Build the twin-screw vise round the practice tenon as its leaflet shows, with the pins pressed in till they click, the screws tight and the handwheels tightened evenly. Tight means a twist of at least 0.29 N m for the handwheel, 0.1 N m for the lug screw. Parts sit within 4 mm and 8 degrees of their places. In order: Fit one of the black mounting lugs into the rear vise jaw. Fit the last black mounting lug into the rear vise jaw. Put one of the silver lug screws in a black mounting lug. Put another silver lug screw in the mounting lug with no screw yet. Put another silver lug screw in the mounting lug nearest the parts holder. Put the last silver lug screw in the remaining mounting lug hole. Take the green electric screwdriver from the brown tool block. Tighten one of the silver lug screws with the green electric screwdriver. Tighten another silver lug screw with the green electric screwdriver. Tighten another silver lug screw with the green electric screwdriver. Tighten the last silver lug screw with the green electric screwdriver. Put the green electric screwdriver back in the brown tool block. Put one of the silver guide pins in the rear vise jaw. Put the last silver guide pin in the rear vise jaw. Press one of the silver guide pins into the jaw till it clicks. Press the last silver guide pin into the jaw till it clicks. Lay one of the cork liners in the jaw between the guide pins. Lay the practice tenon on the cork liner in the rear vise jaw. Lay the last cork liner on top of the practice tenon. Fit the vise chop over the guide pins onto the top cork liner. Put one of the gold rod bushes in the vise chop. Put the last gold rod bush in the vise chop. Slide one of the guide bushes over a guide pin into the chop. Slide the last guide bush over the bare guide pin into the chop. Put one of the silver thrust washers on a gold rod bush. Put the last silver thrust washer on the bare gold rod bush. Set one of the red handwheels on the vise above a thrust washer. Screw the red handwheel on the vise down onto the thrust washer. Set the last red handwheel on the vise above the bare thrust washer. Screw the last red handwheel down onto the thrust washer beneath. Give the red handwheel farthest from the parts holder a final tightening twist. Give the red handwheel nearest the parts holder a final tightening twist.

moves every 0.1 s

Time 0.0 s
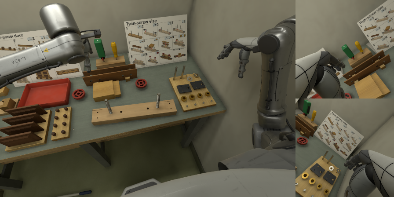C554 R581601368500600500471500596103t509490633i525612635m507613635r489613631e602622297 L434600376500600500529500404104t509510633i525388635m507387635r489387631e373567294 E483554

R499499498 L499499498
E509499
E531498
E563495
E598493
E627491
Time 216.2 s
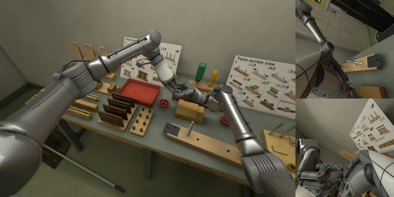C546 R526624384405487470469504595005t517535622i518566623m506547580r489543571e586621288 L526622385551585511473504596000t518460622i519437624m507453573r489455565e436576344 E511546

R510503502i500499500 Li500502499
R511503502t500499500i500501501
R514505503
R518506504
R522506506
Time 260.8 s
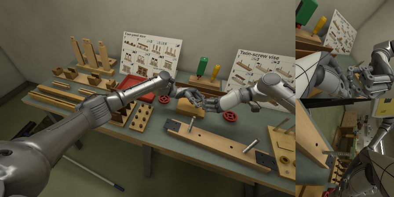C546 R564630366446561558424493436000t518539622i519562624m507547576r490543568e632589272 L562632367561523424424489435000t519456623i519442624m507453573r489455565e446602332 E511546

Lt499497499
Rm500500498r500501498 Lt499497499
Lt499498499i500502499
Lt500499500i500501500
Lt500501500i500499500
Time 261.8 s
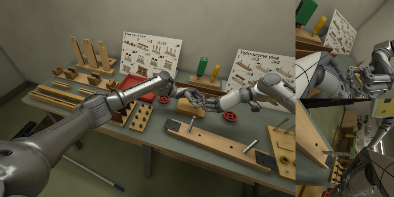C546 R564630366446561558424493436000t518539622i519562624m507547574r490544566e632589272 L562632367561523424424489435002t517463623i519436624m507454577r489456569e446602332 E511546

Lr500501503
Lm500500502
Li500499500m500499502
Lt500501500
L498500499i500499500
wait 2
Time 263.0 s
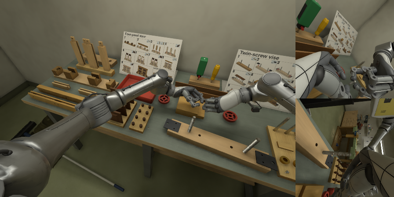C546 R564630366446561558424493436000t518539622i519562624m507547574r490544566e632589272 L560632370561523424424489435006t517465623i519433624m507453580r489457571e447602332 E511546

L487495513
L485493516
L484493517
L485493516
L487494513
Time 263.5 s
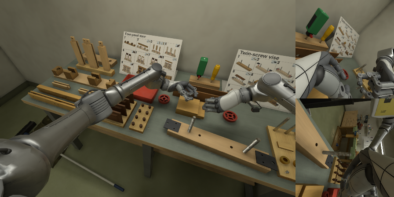C546 R564630366446561558424493436000t518539622i519562624m507547574r490544566e633589272 L553630379561523424424489435006t517465623i519433624m507453580r489457571e447598334 E511546

L490495509
L494497504
hold
hold
hold
L495493500501500500500
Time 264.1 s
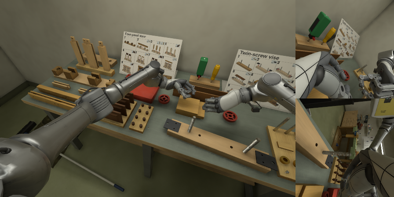C546 R564630366446561558424493436000t518539622i519562624m507547574r490544566e633589272 L551629381561523424424489436006t517465623i519433624m507453580r489457571e448597335 E511546

L490488501503500501500
L478489505506500502500
L466493507509500503500e472494505
Rt500504499i500498500 L455495510513501504500e465491505
L450494511515501505500e461490503
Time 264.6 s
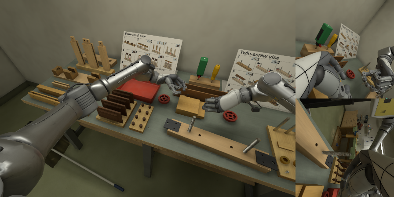C546 R564630366446561558424493436000t518539622i519562624m507547574r490544566e633589272 L539626384560535428425494435006t517465623i519433624m507453580r489457571e434594337 E511546

L447493510515501506500e460488502
L447492508515502508500
Rt500503499i501496498 L447489506516502509500
L448488504516502510500
L449487501514501511500
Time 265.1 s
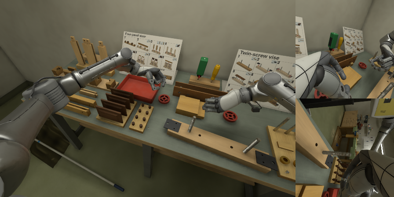C546 R564630366446561558424493436000t518540622i519563624m507547574r490544566e633589272 L512623389551562441424501436006t517465623i519433624m507453580r489457571e411587335 E511546

L451485499513501512500
L454483497513501513500e463470494
L457481495513500514500
L459480492512499514500
L461479490512499515500
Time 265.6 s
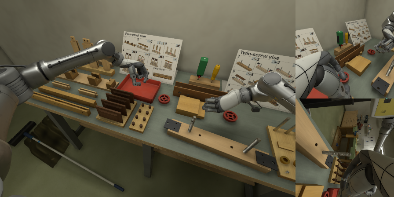C546 R564630366446561558424493436000t518540622i519563624m507547574r490544566e633589272 L486615388533586460424498435006t517465623i519433624m507453580r489457571e390572330 E511546

L464478489511498515500
L467476487511497515500
L469475484511495514500
L472474482511494514500
L475473480510492512500
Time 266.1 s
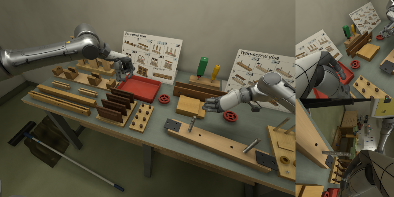C546 R564630366446561558424493436000t518540622i519563624m507547574r490544566e633589273 L470603382512597480431493427006t517465623i519433624m507453580r489457571e375557322 E511546

L479473480509491511500
L483475480509491509500
L487477480508491507500
L491481482506492504500
L493484485505493503500
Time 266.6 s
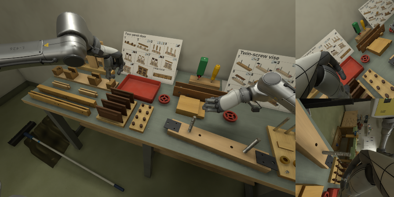C546 R564630366446561558424493436000t518540622i519563624m507547574r490544566e633589273 L462593374502600495444497417006t517465623i519433624m507453580r489457571e367548314 E511546

L495488488504494502500
L497490491503495501500
L498494495
hold
hold
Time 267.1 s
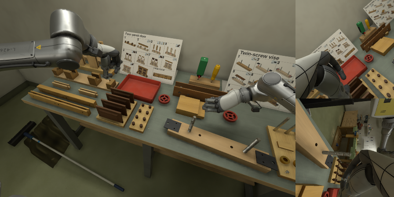C546 R564630366446561558424493436000t518540622i519563624m507547574r490544566e633589273 L460589371500600499450500414006t517465623i519433624m507453580r489457571e366546312 E511546

hold
hold
hold
L501500498
hold
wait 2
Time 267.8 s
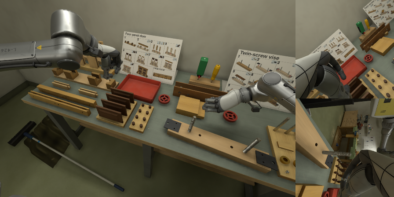C546 R564630366446561558424493436000t518540622i519563624m507547574r490544566e633589273 L461589371500600499450499414006t517465623i519433624m507453580r489457571e366546312 E511546

R497490498499499499500
R493481498497497498500
R486470497495496496500e499479517
R480466496494494494500e497475522
R476470495493492491500e492474528
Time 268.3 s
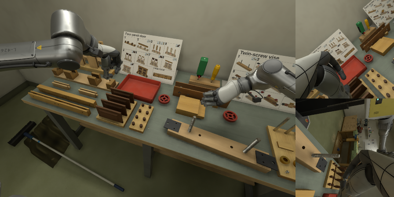C546 R558618365447569550428494431000t518540622i519563624m507547574r490544566e633581278 L461589371500600499450499414006t517465623i519433624m507453580r489457571e366546313 E511546

R475480495492490488500
R475487496491489486500
R475491496491489486500
R473494495492489486500
R472497494492489485500 L500499499
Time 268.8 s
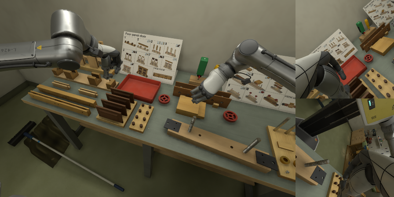C546 R545614362458586529441499419000t518540622i519563624m507547574r490544566e624572294 L461589371500600499450499414006t517465623i519433624m507453580r489457571e366546312 E511546

R472498494492489485500
R473499494492489485500
R476504495492489486500
R479511496493490487500
R484528496495494491500e472506517
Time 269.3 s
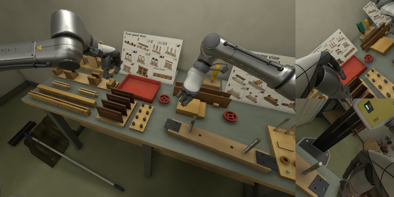C546 R535617359475596512456500410000t518540622i519563624m507547574r490544566e607567309 L461589371500600499450499414006t517465623i519433624m507453580r489457571e366546312 E511546

R489543496e482518507
R496549497e489525500
R500545498e492525497
R501538498e492521498
R501532499e493517498
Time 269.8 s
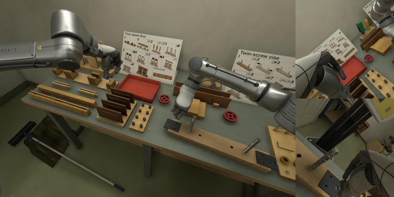C546 R532641358478597509457499410000t518540622i519563624m507547574r490544566e601577310 L461589371500600499449499414006t517465623i519433624m507453580r489457571e366546312 E511546

R500524498
R500517499
R501508499
hold
hold
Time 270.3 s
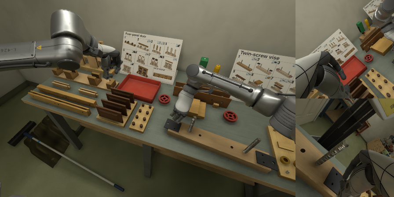C546 R532647359478597510457499410000t518540622i519563624m507547574r490544566e600581310 L461589371500600499449499414006t517465623i519433624m507453580r489457571e366546312 E511546

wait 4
R502499498
hold
hold
hold
R502505500
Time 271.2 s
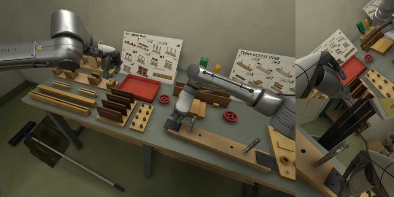C546 R532647358478597510457499410000t518540622i519563624m507547574r490544566e600581309 L461589371500600499449499414006t517465623i519433624m507453580r489457571e366546312 E511546

R504511500
R504514499
R502511499
R501506498
hold
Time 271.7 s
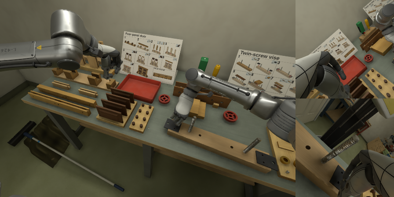C546 R533652359478597509457499410000t518540622i519563624m507547574r490544566e599584309 L461589371500600499449499414006t517465623i519433624m507453580r489457571e366546312 E511546

hold
R501499499
R501500499
R501501500
R502503500
R501503499
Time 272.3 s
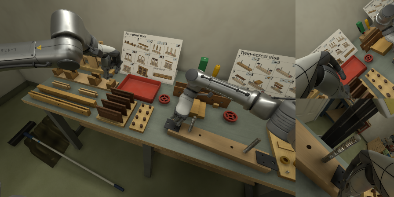C546 R534653359478597510457499410000t518540622i519563624m507547574r490544566e599584309 L461589371500600499449499414006t517465623i519433624m507453580r489457571e366546312 E511546

R500502498
R499501498
hold
R500501499
R500501499
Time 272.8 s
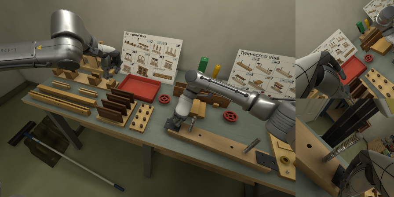C546 R533654359478597510457499410000t518540622i519563624m507547574r490544566e598585309 L461589371500600499449499414006t517465623i519433624m507453580r489457571e366546312 E511546

R500501498
R500500498
hold
R501501499
hold
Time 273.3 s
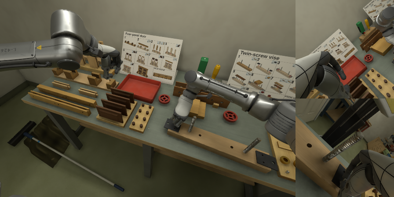C546 R533655359478597510457499410000t518540622i519563624m507547574r490544566e598585309 L461589371500600499449499414006t517465623i519433624m507453580r489457571e366546312 E511546

hold
Ri500497499
Rt500501500
Rt500500501i500500501m499500506r500499506
R501496499t500503501i500497501
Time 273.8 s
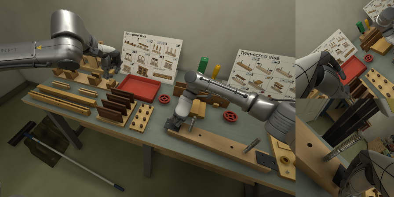C546 R533655359478597510457499410000t518543622i519559623m507547575r490544567e598585309 L461589371500600499449499414006t517465623i519433624m507453580r489457571e366546312 E511546

R501491499
Rt500501500i500499500
Rt501503499i501496498m500500499r500500498
Rm500500497r500500497
R501498499t500504499r500500497
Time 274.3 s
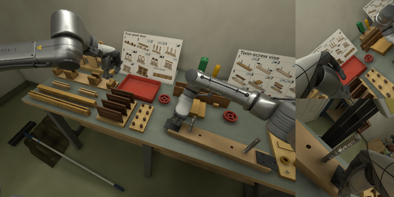C546 R533653359478597510457499410000t519544622i520558624m506547579r490543571e599584309 L461589371500600499449499414006t517465623i519433624m507453580r489457571e366546312 E511546

R501494499m500500497r500500497
R501490499m500500497
R500488498r500501498
R500488498m500500498r499501498
R500489499t500502499
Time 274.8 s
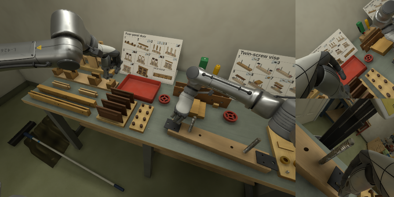C546 R533649359478597510457500410000t519545622i520557624m507547574r489544566e600583309 L461589371500600499449499414006t517465623i519433624m507453580r489457571e366546312 E511546

R501491499i500497499
hold
Ri500498499
R500499499
hold
R501496499
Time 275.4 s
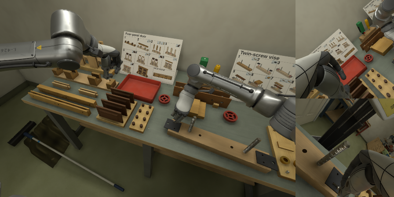C546 R533647359478597510457499410000t519545622i519557624m507547574r489544565e600582309 L461589371500600499449499414006t517465623i519433624m507453580r489457571e366546312 E511546

R501488499t500498499i500502499m500500502r500500502
R502478500t499492500i499508500m500500505r501499504
R503469503500501500500t498489500i499510500m500500506r501499506
R505467507501504499500i499509500m500499504
R505474510502510498500m500500502r500500502e505483503
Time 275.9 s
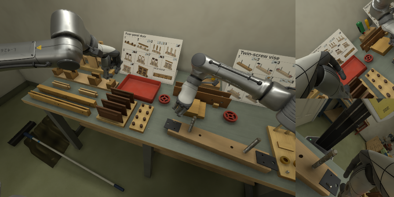C546 R534635361480597512454501411006t517534622i518568623m507546580r490543571e602576310 L461589371500600499449499414006t517465623i519433624m507453580r489457571e366546312 E511546

R507484512502516496500
R508491514502519495500
R509493516503519495500
R510494518503519496500
R510494518503520496500t500501500
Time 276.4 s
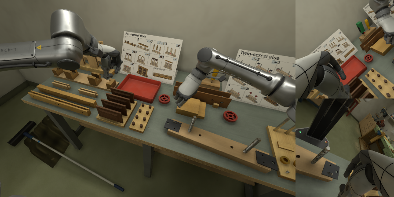C546 R539630370493598520428509431008t517533622i518569623m507547580r490543571e606571309 L461589371500600499449499414006t517465623i519433624m507453580r489457571e366546312 E511546

R509494517503520496500
R509493516503520497500
R510493516502519498500e504492499
R510493516502520498500
R510492515502520498500
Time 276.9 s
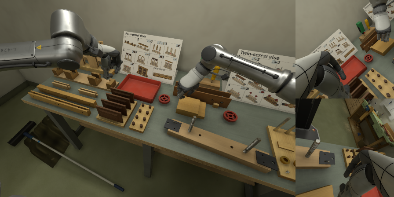C546 R544627380506597523409515461007t517534622i518569623m507547580r490543571e609567308 L461589371500600499449499414006t517465623i519433624m507453580r489457571e366546312 E511546

R510492514502520498500
R509492513502520499500
R508492512502520500500
R508492511501520500500
R508492510501520500500
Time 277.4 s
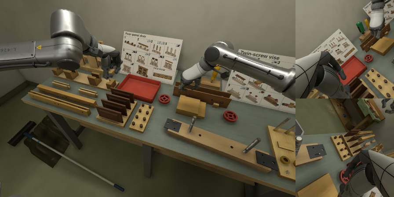C546 R548624387516597520402517496007t517534622i518569623m507547580r490543571e611565307 L461589371500600499449499414006t517465623i519433624m507453580r489457571e366546312 E511546

R507492509501519500500
R506492508501519501500
R505493507500520501500
R504494505500520502500
R503495504499520502500e500497501
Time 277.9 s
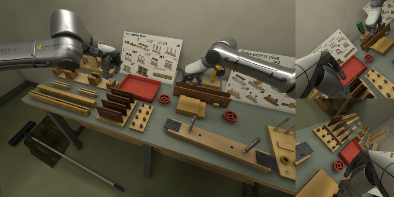C546 R551621391520597513406515530007t517534622i518569623m507547580r490543571e613564306 L461589371500600499449499414006t517465623i519433624m507453580r489457571e366546312 E511546

R503495503499520502500
R502496502499520502500
R500497500499520502500
R499498499499519502500
R498499498499519502500
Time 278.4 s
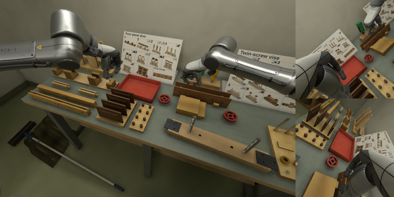C546 R551619391520598503421514560007t517534622i518569623m507547580r490543571e614564305 L461589371500600499449499414006t517465623i519433624m507453580r489457571e366546312 E511546

R497501496498520502500
R495502494498520502500
R495502494498520502500
R494503493498520502500
R493504491498520502500
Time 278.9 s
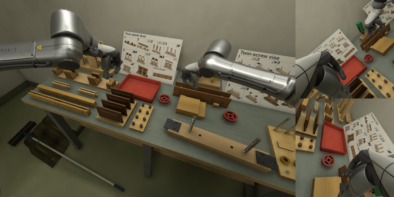C546 R549621389516598494444514582007t517534622i518569623m507547580r490543571e613567305 L461589371500600499449499414006t517465623i519433624m507453580r489457571e366546312 E511546

R492506489498519502500
R492507488498519502500
R492507487499520501500
R491507486499520500500e494508502
R490508484500520500500
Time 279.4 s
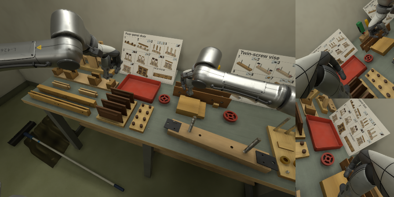C546 R543625382509599486479516597007t517534622i518569623m507547580r490543571e612572305 L461589371500600499449499414006t517465623i519433624m507453580r489457571e366546312 E511546

R490509483500520500500
R491509482500520500500
R492508481501520500500
R491508480502519499500
R491508479503519499500
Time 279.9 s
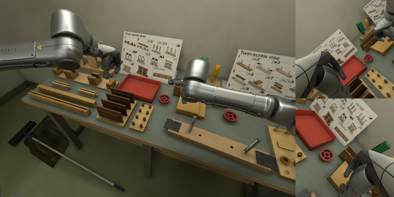C546 R538629373504599486514513598007t517534622i518569623m507547580r490543571e608579305 L461589371500600499449499414006t517465623i519433624m507453580r489457571e366546312 E511546

R492507478503520499500
R493506476504519499500
R494505475506519498500e489515500
R494506475507518498500e488516500
R495510478506517498500e487518499
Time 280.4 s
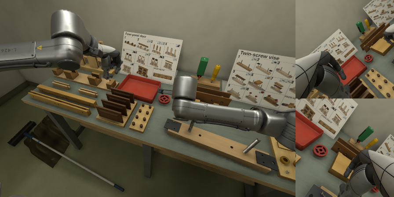C546 R535633362502600496546503589007t517534622i518569623m507547580r490543571e603588305 L461589371500600499449499414006t517465623i519433624m507453580r489457571e366546312 E511546

R496520482504512499500e488520497
R497528487502507499500
R499531493
R501529498
R501524499
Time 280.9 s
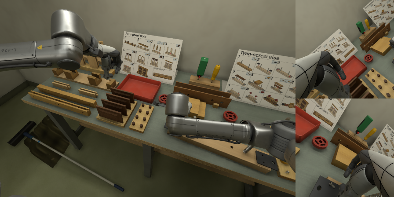C546 R534647358503600498554500584007t517534622i518569623m507547580r490543571e600597302 L461589371500600499449499414006t517465623i519433624m507453580r489457571e366546312 E511546

R501517499
R500508498
hold
hold
hold
R500504500i500499500
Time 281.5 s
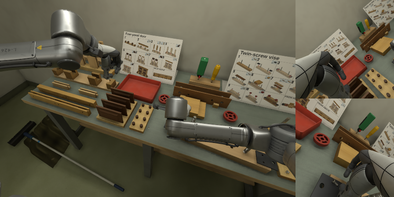C546 R534650358503600498554500584007t517534622i518569623m507547580r490543571e599600300 L461589371500600499449499414006t517465623i519433624m507453580r489457571e366546312 E511546

R500509500t501503499m500500499r500500499
R499511499500499500500t500501500i500501500m500501500r499500500e498501500
R500508499t500501500i500500499m500501500
R500506499t500499500i500500501m500500501r500500501
R501506499t500499500
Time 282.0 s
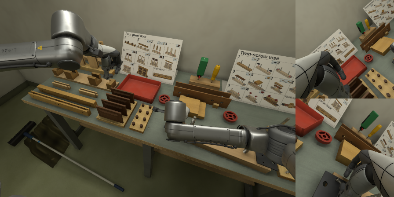C546 R533655358504600498553500585006t517535622i518569623m507547580r489543571e599601300 L461589371500600499449499414006t517465623i519433624m507453580r489457571e366546312 E511546

R500506499
R501505499i500499500
hold
R501500499
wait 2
Rt500503500i500497499
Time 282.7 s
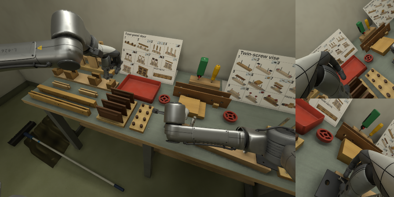C546 R533657359503600498553500585006t517535622i518568624m507547580r489543572e598602299 L461589371500600499449499414006t517465623i519433624m507453580r489457571e366546313 E511546

Rt500504500i500495499
Ri500496500
Rt501504500i501496500
Rt501504500i500501500
Rt501504501
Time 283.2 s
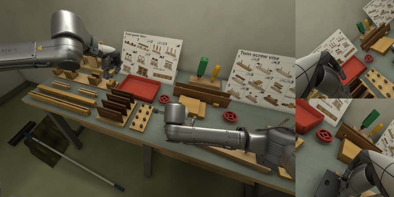C546 R533657359503600498553500585000t518541622i519565624m507547580r489543572e598602299 L461589371500600499449499414006t517465623i519433624m507453580r489457571e366546312 E511546

Rt501504501
Rt501505500
Rt500502499i500497499m500500499r500500499
R501500499t501504498i501494498m500500496r500500497
hold
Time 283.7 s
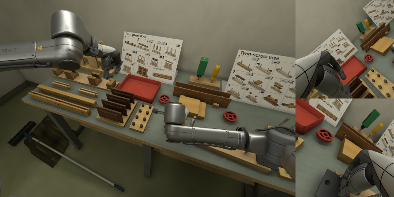C546 R533657359503600498553500585000t519546622i519562622m507547578r489543570e598602299 L461589371500600499449499414006t517465623i519433624m507453580r489457571e366546312 E511546

Rm500500496r500500497
R501500499m500500497r500500497
Rm500500497r500500497
Rm500500497r500500497
R501501499t500502499i500497500m500500497r500501497
Rt500502499
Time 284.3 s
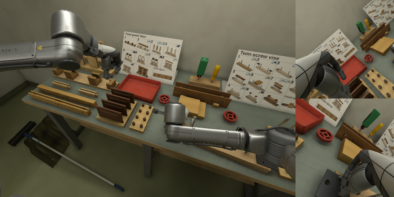C546 R533657359503600498553500585000t519546621i519561622m507547573r489543565e598602299 L461589371500600499449499414006t517465623i519433624m507453580r489457571e366546313 E511546

Rt500503499m500501498r500501498
Rr500501498
hold
Rm500500499r500501499
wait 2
R501498499
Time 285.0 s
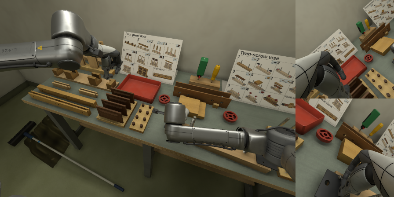C546 R533657359503600498553500585000t519546622i519560623m507548570r489546562e598602299 L461589371500600499449499414006t517465623i519433624m507453580r489457571e366546313 E511546

R500496498
R500495498
R500494498t500504499i500496499
R501492499t500504499i501496498
R501492499
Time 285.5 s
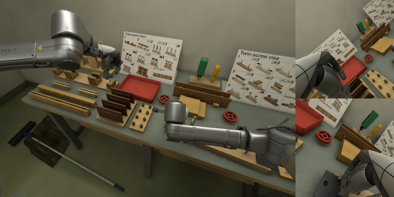C546 R533655359503600498553500585000t519546622i519560623m507548570r489546562e599601300 L461589371500600499449499414006t517465623i519433624m507453580r489457571e366546312 E511546

Rt500505498i501495498
hold
hold
R498490500
R496479501
